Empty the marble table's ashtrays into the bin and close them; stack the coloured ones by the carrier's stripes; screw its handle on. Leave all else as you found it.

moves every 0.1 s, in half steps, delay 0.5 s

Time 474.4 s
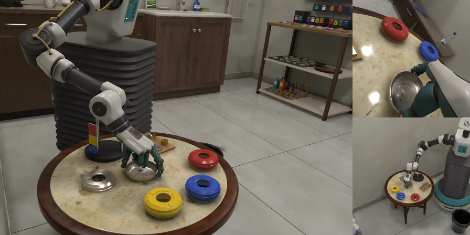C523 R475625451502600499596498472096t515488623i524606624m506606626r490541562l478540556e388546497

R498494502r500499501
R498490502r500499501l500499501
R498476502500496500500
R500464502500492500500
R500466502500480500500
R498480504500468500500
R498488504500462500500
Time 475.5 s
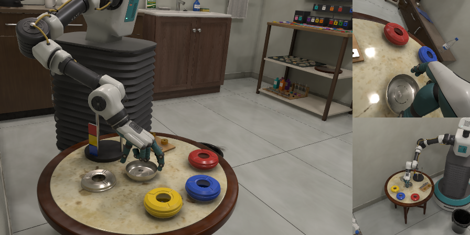C523 R475619451502600500598498482096t515488623i524606624m506606626r490540566l478539560e387538493

R500490504500462500500
R500490504500462500500
R500492506500462498500
R498492506500464498500
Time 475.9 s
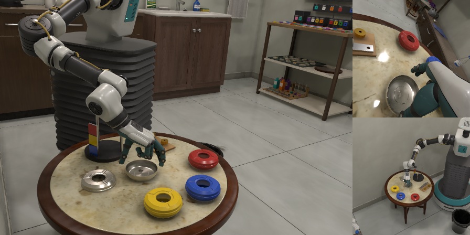C523 R475618452502600500600498509096t515488623i524606624m506606626r490540566l478539560e391536490

R498492504500470500500
R498492504500482500500
hold
R498496502
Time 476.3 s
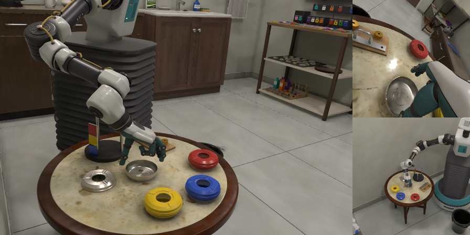C523 R475617452503600501595497532096t515488623i524606624m506606626r490540566l478539560e395540490

hold
hold
Ri499499500m500499500
Ri497499500m499482499
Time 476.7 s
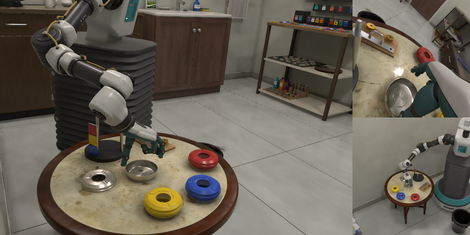C523 R475616453504600502585496552096t515488623i524606624m506606626r490540566l478539560e400544490

Ri494500500m498455486
Ri493500500m499443462
Ri494500500m501459454
Rm501481467
hold
Rm500498493
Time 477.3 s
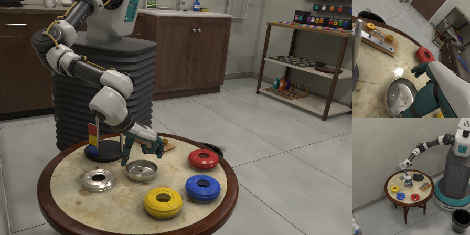C523 R475616453503600502586496552096t515488623i522605624m506596625r490540566l478539560e401544490

hold
R498498502t500511501i500488501
R498504504498500502500
R500506504t500513501i500488501
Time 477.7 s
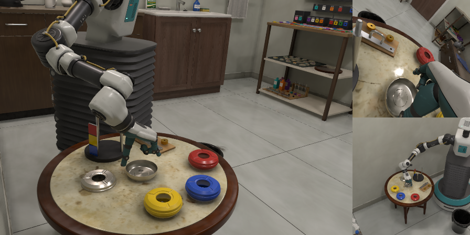C523 R475616453503600502586496552072t515488623i515605624m506545580r490540566l478539560e401544490

R500502504t500510497i500488490
Rt500511491i500487485
Rt501513483i501489483
Rt500510485i501491490
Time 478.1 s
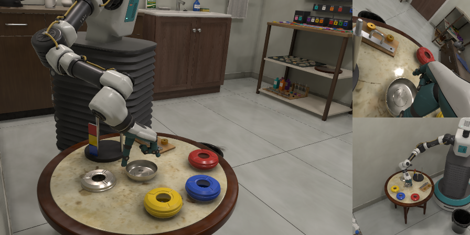C523 R475617453503600501586497552063t515493624i515598625m506543575r490540566l478539560e401544490

Rt500511490i501490496
Rt500511496i501490499
Rt501510499i501490500
Rt501509499i500495500
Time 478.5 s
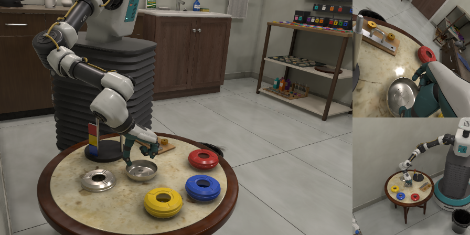C523 R475618453502600501586497552038t516509619i515580614m506543575r490540566l478539560e401545491

Rt501506500i500496500
Rt500499500i500499499
Rt500497499i501494498m500500498r500500499l501501499
Rt500501500i500499500m501500500r501500500l501500500
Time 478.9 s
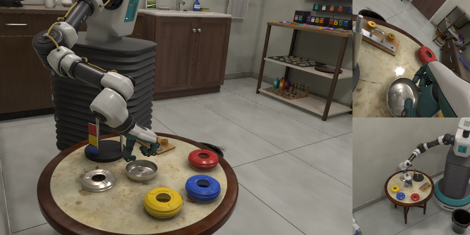C523 R475618453502600501586497552019t516522607i517569608m506543574r490540566l478539560e401545491

Rr501500500
Ri500501501r500500501
Rt501502499i501496499m500501500r499500500l500500499
Rt500501500i500499500m499500500l500501500
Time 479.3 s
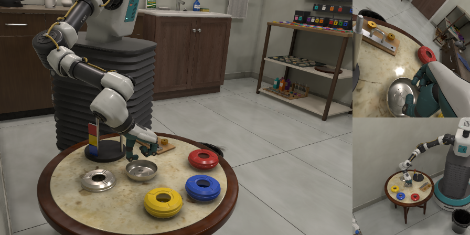C523 R475618453502600501586497552011t517528606i518565607m506543574r490540566l478539560e401545491

Ri500501500
hold
hold
R498500502l500499500
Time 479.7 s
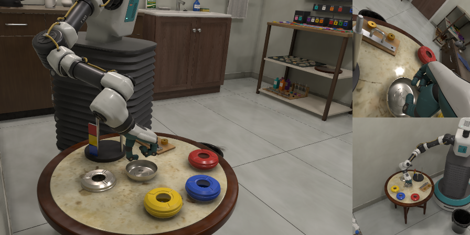C523 R475618453502600501586497552009t517529606i518564608m507543574r491540566l479539560e401545491

R498506502
R500512504
R500516504
R500516502
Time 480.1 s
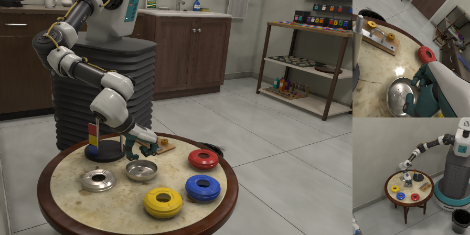C523 R475618453502600501586497552008t517530606i518564608m506543574r490540566l479540560e401545491

R498516502
R500514502
R498512502
R500506502
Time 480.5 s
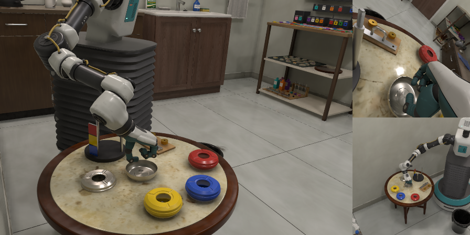C523 R475620453502600501586497552008t517530606i518564608m506543574r490540566l478539560e402547492

R498502502
hold
hold
hold
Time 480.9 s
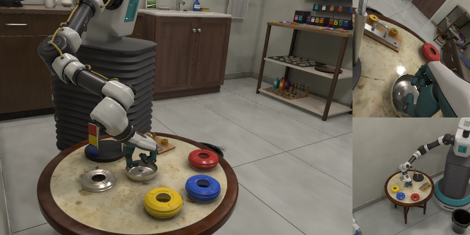C523 R475624453503600501586497552008t517530606i518564608m506543574r490540566l478539560e404550493

R498506502
R498516502
R500518502
R500514502
R500510502
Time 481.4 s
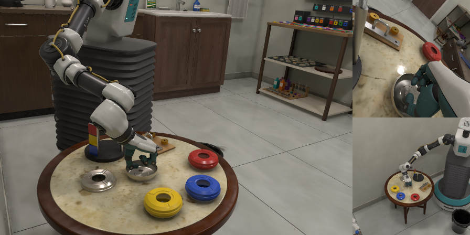C523 R475626453502600501586497552008t517530606i518564608m506543574r490540566l478539560e405551494

R498508504
R498506504
hold
Rt500496501i499502501
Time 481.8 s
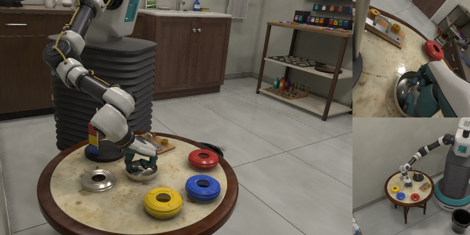C523 R475629453502600501586497552008t517530606i518564608m506543574r490540566l478539560e407553495

R498502504
hold
Rt501495502i499503502
Ri499504502
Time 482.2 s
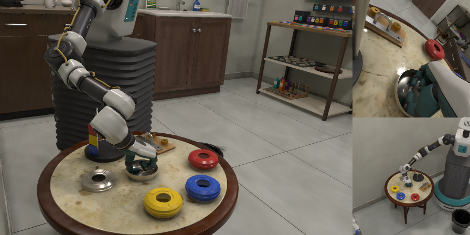C523 R475630453503600501586497552005t517533606i518562607m506543574r490540566l478539560e408554495

Rt501494502
Rt500494501
Ri499505501
hold
Rt499499501i500497501
R494502502t499500501i500496501
Rt499501500
R492502502t500503500i501494500
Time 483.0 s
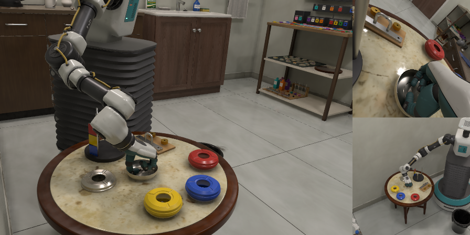C523 R475630453503600501586497552005t518532606i518562608m506543574r490540566l478539560e409554496

R492500502t500504500
R490500502t500504500i500495500
R492500502t500504500i500495500
hold
Rt501503500i501495500
Rt501503500i501495499
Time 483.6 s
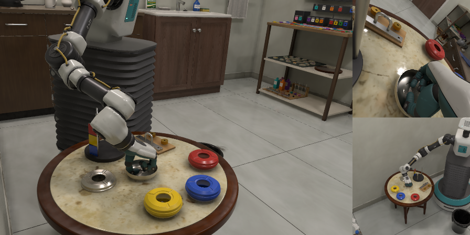C523 R475631453503600501586497552002t517533606i518558608m506543574r490540566l478539560e408554496

Rt501504500
Rt500504500i500496499
Rt500505500i500499500
Rt501504497i501496497
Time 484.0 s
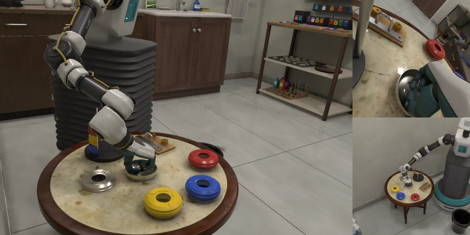C523 R474630453503600501586497552000t517537607i519554608m506543574r490540566l478539560e408554495

Rt502511493i502489493m500501498r500500498l501501498
Rt503517488i504483487m501500497r500500497
R496500504492500516500t503519487i504482486l501501497
R492500502478500538500m500500497r500500497
R492498500466500556500i504483487m500500497r500500497l501500498
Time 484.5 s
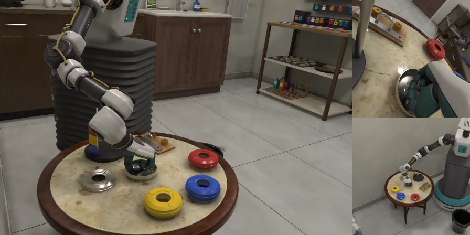C523 R474630453503600501586497552000t517539607i519551608m506543574r490540566l478539560e408554495

R488496496462500562500m500500497l500500498
R484496494460502564500m500500497r500500497l500500498
R482498494464502558500t503520486i504483486m500500497l500500498
R486504498478502538500m500500497r500501497l500501498
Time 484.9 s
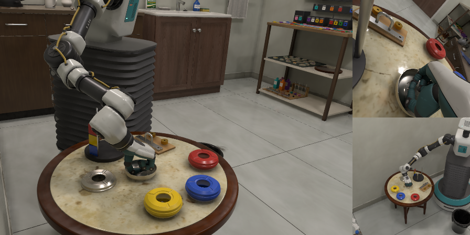C523 R474630453499600499586501552000t517539606i519551607m507543571r490540563l479540557e408554496

Rt503520487m500500497l500501498
Rr500501498l500501498
R496502504m500501498r500501498l500501498
R496502504
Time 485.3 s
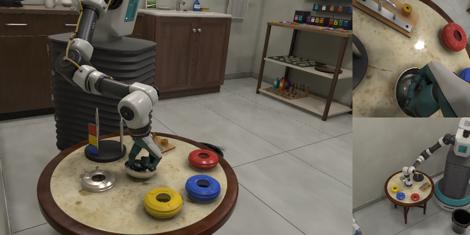C523 R471628451462589476576545546000t517539607i519549608m507543568r490540561l479540555e416563502

Rm500501499r500501499
Rr500502499
hold
hold
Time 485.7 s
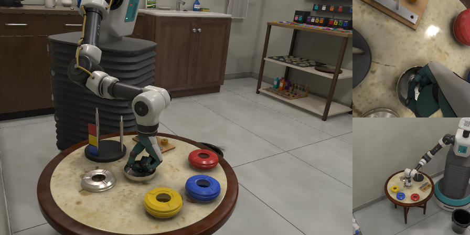C523 R469628450448580469568560541000t517540606i520549607m507543564r490541558l478541552e422567506

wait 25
R498488504500500500500
R498474504502500496500t503515490i503488490m500500501r500499501l500500501
R502468504510500482500t501502498i500502497m500498504r500500503l501498503
R504476506520500466500t500490499i498517500m500499507r500499506l501497505
R506482506524500458500t500485500i498518500r500498506l501498504
R508484506526500458500i498516502m500500504r500499504l500499503
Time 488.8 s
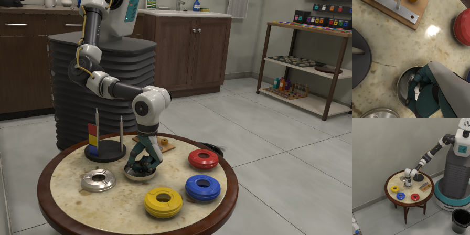C523 R469628450448579469568561541000t517540606i520549607m507545563r490543556l478542551e422567506

R510486506526500458500t500491501m499500505l500500502
R510486506526500456500r500500502
R506488506524500460500l501500502
R506488504520500466500r500500502
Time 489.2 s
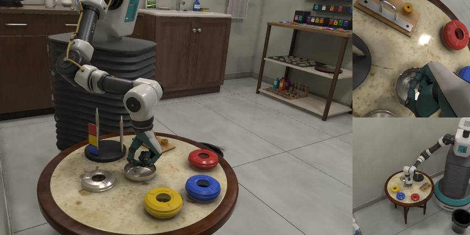C523 R471624451461589477577545546000t518537605i519558606m507543568r490542560l479539555e414562501

R504492502512502478500r500500502l500500502
hold
R498496504r500499501
hold
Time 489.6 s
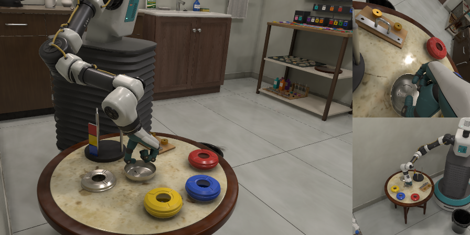C523 R474622452490599494585512551016t517525606i517569608m506543573r490541563l478539557e405551494

hold
R498482502t498490502i498510501
R498472502
R498476502
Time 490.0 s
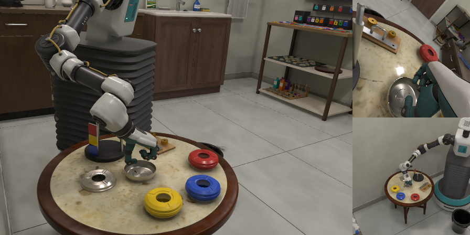C523 R475621453502600501586497551017t518525606i517569608m506543574r490541565l478539559e403548492

hold
hold
hold
Rt500499501i500501502m500500501
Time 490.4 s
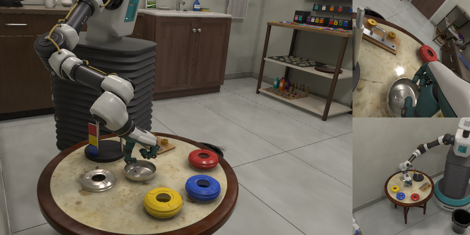C523 R475619453502600501586497551023t517520607i516574609m506543574r490540566l478539559e402547492

Rt501495508i501507510m500501512
Rt503487514i502517515m499511532
Rt500479513i505522512m499540547
Rt498480507i507518505m501559538
Rt499487502m501546519
Rt500493500i504503500m502529503
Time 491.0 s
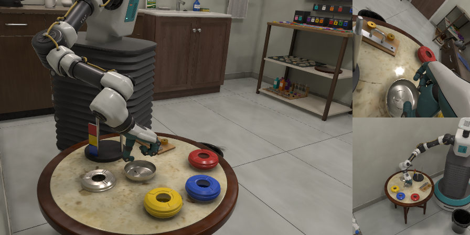C523 R475618453502600501586497551032t516514609i515580610m506543574r490540566l478539559e401545491

Rt500497500m501512500
hold
hold
R498496500
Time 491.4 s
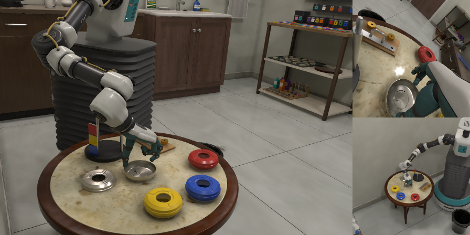C523 R475618453502600501586497551088t516493623i521604624m505588625r490540566l478539559e401545491

R496506490
R492516484498498502500
R494526488
R496528496
R500518502
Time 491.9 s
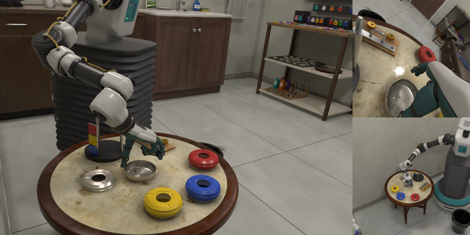C523 R475618453502600501586497551096t516488623i524606624m507607625r490540566l478539559e401545491

R500504504
hold
hold
hold
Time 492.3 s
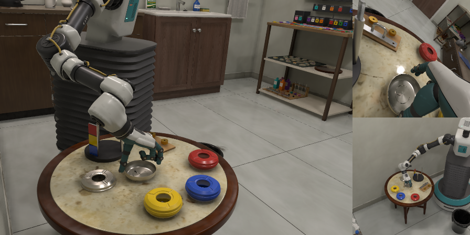C523 R474621450501600500585498552096t516488623i524606624m507607625r490540566l478539559e404548492

Rt499511501i500486501m500488500
hold
Rt499507501i500493501m500489500
Rt501508502i499499501m500502500
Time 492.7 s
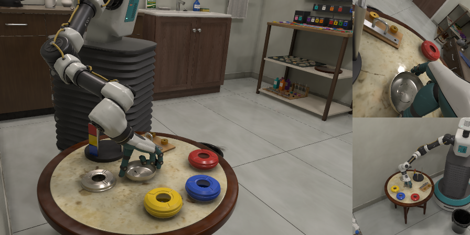C523 R474624450501600500585499552096t516488623i524606624m507607625r490540566l478539559e406551493

Rt501516503i499494502m500498500r500500498l501501498
Rt501525503i499489502m499494500r500500497
Rt501525502i499486502m500490500l501501497
Ri499484502m500488500r500500497
R498486502r500500497l500500498
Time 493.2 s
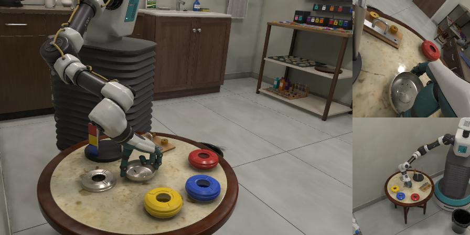C523 R474624450501600500585499552091t515492623i524598625m507599625r490540566l478539559e406550493

R498468502l500500498
R500456502492504502500i499486502r500500497l500500498
R502452506480506504500
R504458514470508506500r500501497l500501498
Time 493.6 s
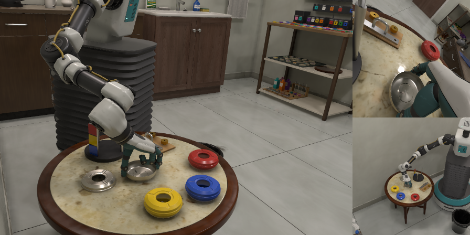C523 R474624450501600500585499552090t515495624i524600625m506601625r490540563l479540557e406550493

R506466516466508508500
R506472518466508508500
R506476516466508508500r499501498l500501498
R506480516466506508500
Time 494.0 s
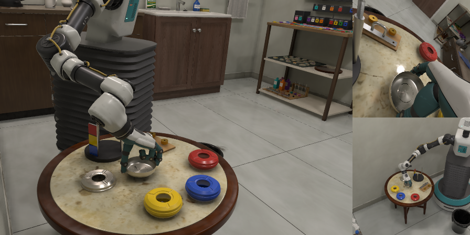C523 R474620450501600498586500551090t515494624i524599625m506600625r491540560l479540555e402547491

R506484514464506508500
R504486512464506508500
R502488510464506510500r500502499
R502490508464506510500
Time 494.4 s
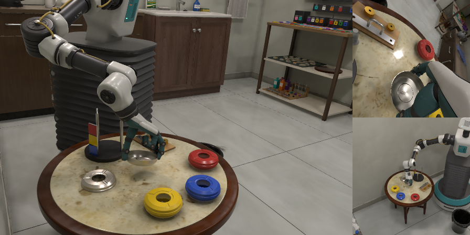C523 R475613452494597476588516544090t515494624i524600625m506600625r491541558l479541553e392535489

R504492508464506510500
R504490510466506510500
R502490510470506510500
R500492506478504508500
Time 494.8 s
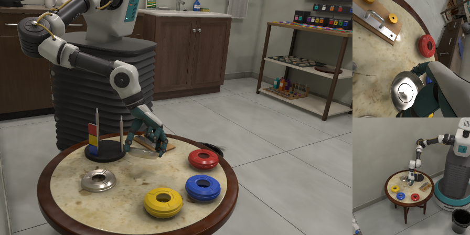C523 R476610454487588454589531535090t515494624i524600625m506600625r490542556l478542551e389539492

hold
R500496500496500502500
hold
hold
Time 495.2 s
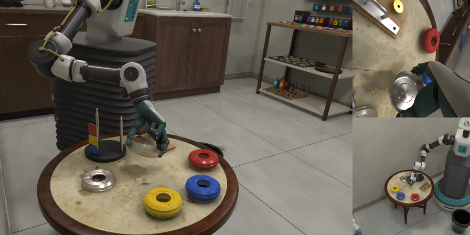C523 R476608454479573435587544521090t515494624i524600625m506600625r490543555l478542551e392558505

hold
R498498500510506494500
R498502496522512488500
R498504492528516484500
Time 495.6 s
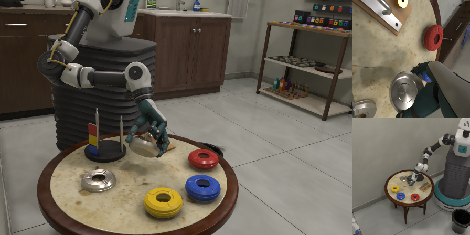C523 R476607455475565428586549515090t515494624i524600625m506600625r490543555l478542551e395565511

R498504492530518482500
R498504492530518482500
R498504492530518482500
R498506492530518482500
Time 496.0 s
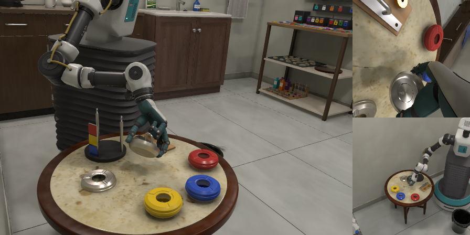C523 R477608455475565429586549515090t515494624i524600625m506600625r490543555l478542551e395565510

R496506492530518482500
R496508492528520482500
R496510492526522482500
R496512494524524482500
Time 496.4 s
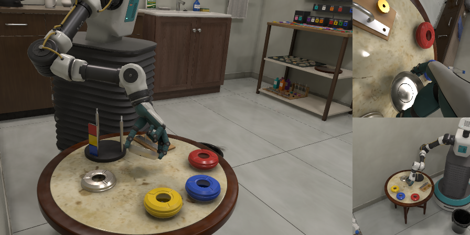C523 R476610454477583449593534513090t515494624i524600625m506600625r490543555l478542551e391553501

R494512494520526482500
R492516496518528482500
R494518496516530482500
R494522496516530482500
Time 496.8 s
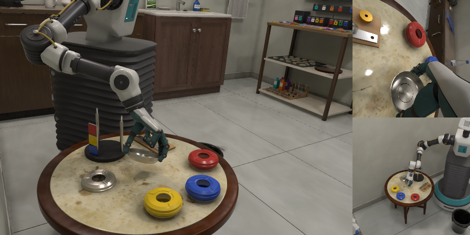C523 R476613452482594470598520505090t515494624i524600625m506600625r490543555l478542551e389543494

R494522496514526482500
R494522498510518488500
R498520502
R500512504
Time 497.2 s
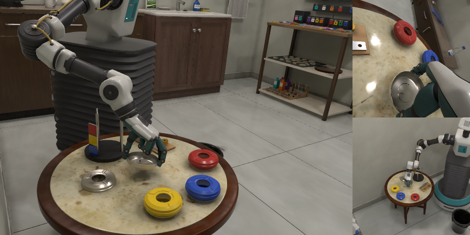C523 R476617451491599488599508489090t515494624i524600625m506600625r490543555l478542551e388539493

hold
hold
hold
Rt500512502i499493502m500494501
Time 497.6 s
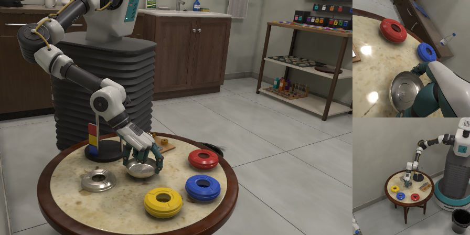C523 R475622451501600499596498471090t515494624i524600625m506600625r490543555l478542551e387543496

Rt499500500i500499500m500499500
Rt500498500i500502500m500502500
Rt500496500i500503500m500504500
Rt501495499i500507499m500507500r500499502l500499501
Ri500504499m500505500r500496504l501497503
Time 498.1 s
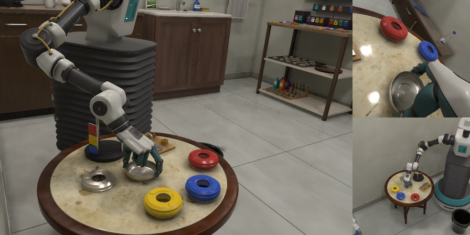C523 R475624451502600499596498471090t515494624i524600625m506600625r490543555l478542551e388546497

Rr500499505l500499504
Rt499500500r500499503l500499503
Ri500501500r500500506l500501504
Rl501499504
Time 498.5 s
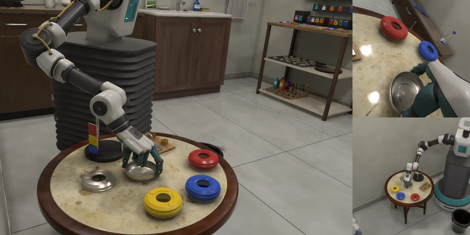C523 R475624451502600499596498471096t515491624i524603625m506602625r490543555l478542551e388546497

R500494502r500499505l501499504
R500492502r500500502
R498482502500498500500r500500501
R498468502500494500500
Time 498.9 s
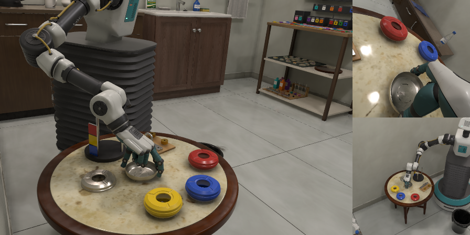C523 R475624451502600499596498471096t516487623i524604625m507607625r490541560l478540555e388546497

R498466502500482500500
R498476502500466500500
R498486502500454500500
R500488502500448500500
